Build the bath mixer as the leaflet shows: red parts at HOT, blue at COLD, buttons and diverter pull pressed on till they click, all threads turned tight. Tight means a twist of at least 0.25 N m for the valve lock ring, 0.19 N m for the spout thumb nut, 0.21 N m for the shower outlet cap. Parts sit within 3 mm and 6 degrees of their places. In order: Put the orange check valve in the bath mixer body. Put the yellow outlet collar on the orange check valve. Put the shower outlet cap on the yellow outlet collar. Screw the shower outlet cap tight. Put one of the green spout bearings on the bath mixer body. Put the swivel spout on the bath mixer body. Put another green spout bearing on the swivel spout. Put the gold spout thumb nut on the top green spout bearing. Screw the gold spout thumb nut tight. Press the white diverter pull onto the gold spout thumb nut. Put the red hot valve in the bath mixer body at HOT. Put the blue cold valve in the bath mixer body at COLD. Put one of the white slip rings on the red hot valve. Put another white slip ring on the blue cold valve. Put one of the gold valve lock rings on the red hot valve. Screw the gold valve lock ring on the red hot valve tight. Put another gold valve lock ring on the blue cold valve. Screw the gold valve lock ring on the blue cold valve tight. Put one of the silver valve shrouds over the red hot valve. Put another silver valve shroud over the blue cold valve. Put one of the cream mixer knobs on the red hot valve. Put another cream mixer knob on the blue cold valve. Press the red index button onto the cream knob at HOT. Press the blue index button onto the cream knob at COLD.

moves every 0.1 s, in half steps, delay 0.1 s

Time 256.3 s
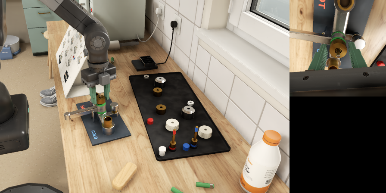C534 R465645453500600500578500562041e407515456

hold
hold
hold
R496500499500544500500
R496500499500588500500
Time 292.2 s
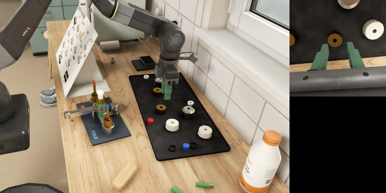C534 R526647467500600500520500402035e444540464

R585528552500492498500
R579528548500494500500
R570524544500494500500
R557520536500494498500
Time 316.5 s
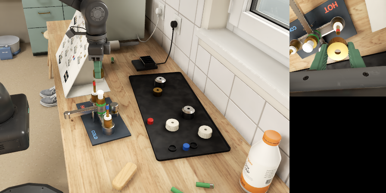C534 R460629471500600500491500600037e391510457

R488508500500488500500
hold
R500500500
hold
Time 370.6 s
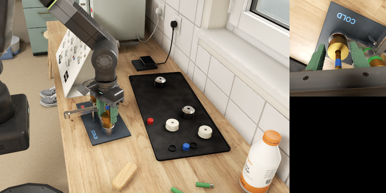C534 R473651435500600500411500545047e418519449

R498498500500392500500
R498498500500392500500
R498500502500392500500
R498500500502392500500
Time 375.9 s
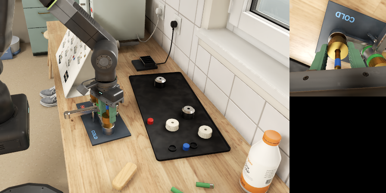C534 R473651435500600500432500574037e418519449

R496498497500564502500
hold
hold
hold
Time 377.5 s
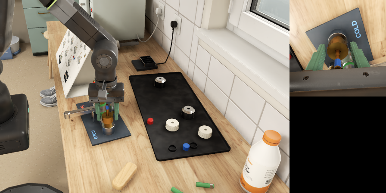C534 R473651435500600500402500481047e418519449

R498498500500396500500
R498498500500396500500
R498500500500396500500
R498498502500396500500
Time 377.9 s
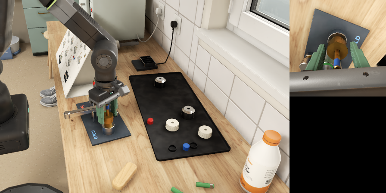C534 R473651435500600500443500418047e418519449

R498498502500396500500
R498498500500396500500
R498500500500396500500
R498500500500396500500
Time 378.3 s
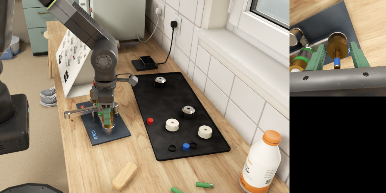C534 R473651435500600500528500404047e418519449

R498498502500396500500
R498498502500396500500
R498498500500396500500
R498500500500398500500
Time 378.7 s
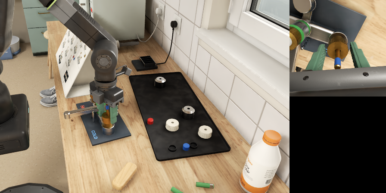C534 R473651435500600500588500452047e418519449

R498500500500398500500
R498498502500396500500
R498498500500396500500
R498498500500404498500
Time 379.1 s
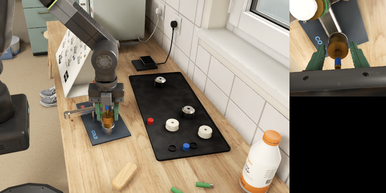C534 R473651435499600500598500518047e418519449

R498500500500440498500
R498500502500478500500
hold
R498498500500500500460
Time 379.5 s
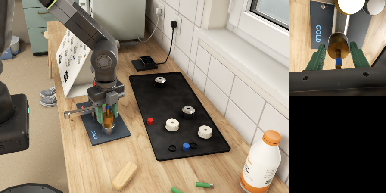C534 R473651435500600500580500561047e418519449

R498498500500500500460
R498498500500500500460
hold
hold
R498498500500502500490
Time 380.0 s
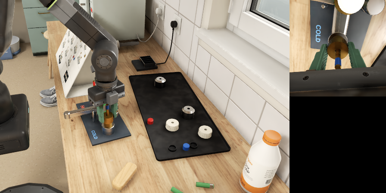C534 R473651435500600500580500561037e418519449

R498498500500502500490
R498498500500500500490
hold
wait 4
R498498500500546500500
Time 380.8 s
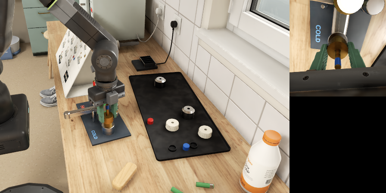C534 R473651435500600500580500560037e418519449

R498498500500590500500
R498498500500606500500
R498498502500608500500
R498498502500608500500
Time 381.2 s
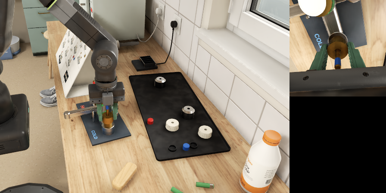C534 R473651435500600500599500511037e418519449

R498498500500608500500
R498498500500610500500
R498498500500610500500
R500498500500608500500
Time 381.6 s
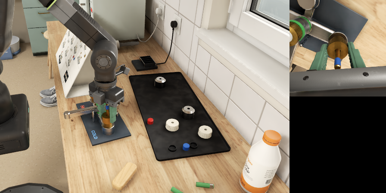C534 R473651435500600500569500427037e418519449

R500498500500608500500
R500498500500608500500
R500498500500608500500
R500498500500608500500
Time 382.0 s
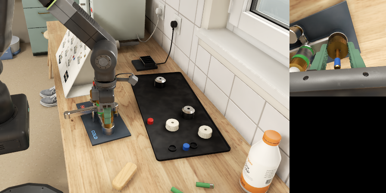C534 R473651435500600500494500400037e418519449

R500498500500608500500
R500498498500608500500
R500498498500610500500
R498498498500610500500
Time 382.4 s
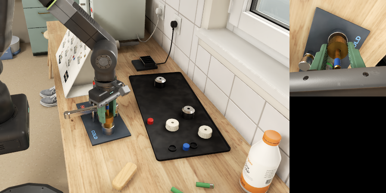C534 R473651435500600500423500436037e418519449

R498498498500608500500
R498498498500608500500
R498498498500608500500
R498498498500608500500
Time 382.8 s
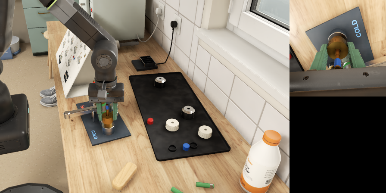C534 R473651435500600500400500502037e418519449

R498496498500602500500
R498496498500564500500
R498498500500524500500
hold
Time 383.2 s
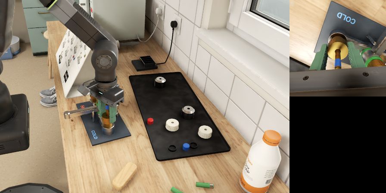C534 R473651435500600500423500564037e418519449

hold
R500498500500502500510
hold
hold
hold
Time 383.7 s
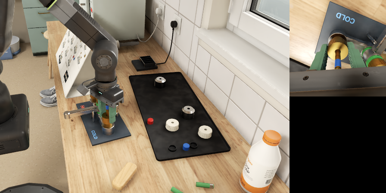C534 R473651435500600500424500565038e418519449

hold
hold
R496496501
R496480501
R501462504500496500500
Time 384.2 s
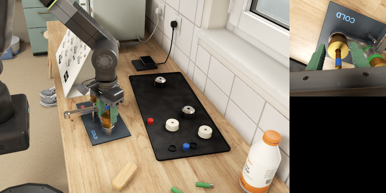C534 R473651435499600500424500565047e418519449

R521454522500482500500
R542458543500466500512
R563478559500448500500
R578498566500436500500
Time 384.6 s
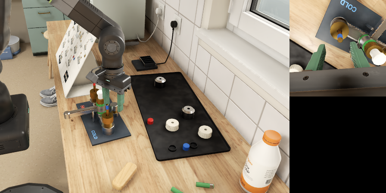C534 R482642443500600500411500545047e416518452

R589508565500432500500
R592512560500430500500
R595512552502428498500
R600512545502428498500
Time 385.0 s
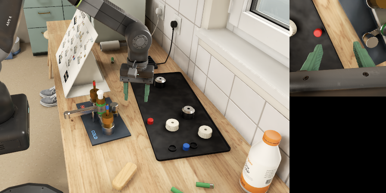C534 R502644456499600500400499493059e430527459

R604512535500428498500
R605512527500428500500
R606512520500430500500
R606512511502432498500
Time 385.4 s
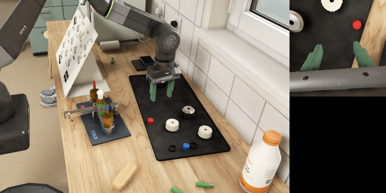C534 R522647462499600499415499448059e442537462

R597510504502438498500
R583508500500448498500
R561506498500462498500
R541502497500474498500
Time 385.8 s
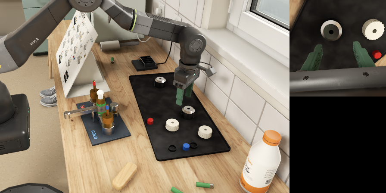C534 R544649463499600500447500415059e457557463

R521500497500486498500
hold
R498498500
hold
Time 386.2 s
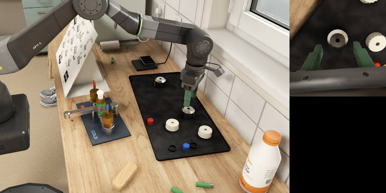C534 R547649462500600500452500412059e459559463

R498502500
R498516502
R498532502
R498538502
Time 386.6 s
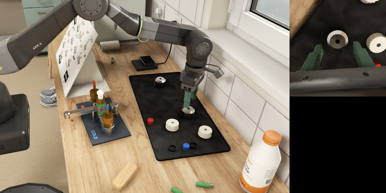C534 R547652462500600500452500412059e460560463

R498538500
R496538499
R496536499
R498526500
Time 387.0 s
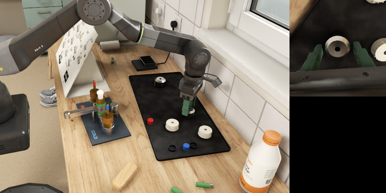C534 R547662462500600500452500412059e462564464

R498516500
hold
hold
R498498502500500500460
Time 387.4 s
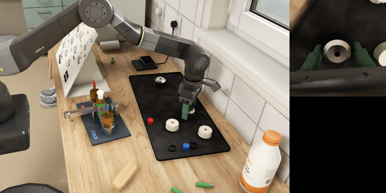C534 R547664462500600500452500412059e463565464

R498498502500500500460
R498498502500500500460
R498498500500500500460
R498498500500500500490
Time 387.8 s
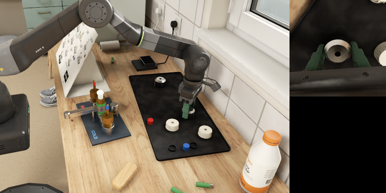C534 R547664463500600500452500412048e463566464

R498498500500500500490
R498498500500500500490
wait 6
R498498502
hold
hold
hold
R496482501
R492462501500498500500
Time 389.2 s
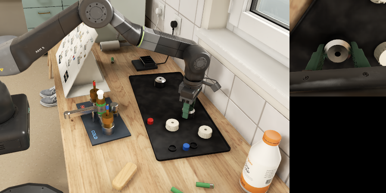C534 R547664463500600500452500412048e463566464

R473446504500492500500
R453442504500486500500
R428446506500480500500
R412454508500474500500
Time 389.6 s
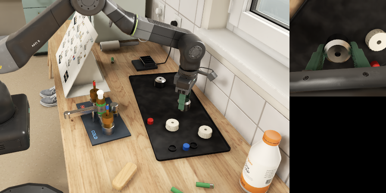C534 R537652463500600500461500408048e454552464

R405462511500472500500
R403466512500472500500
R401468510500470502500
R401468508500470502500
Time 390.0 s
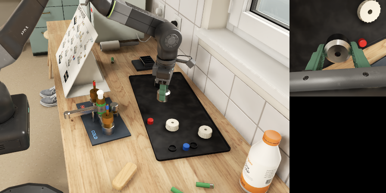C534 R519645465501600500479501402048e442539464

R403468510500470500500
R403466510500472500500
R401466510500472502500
R401468508500470502500
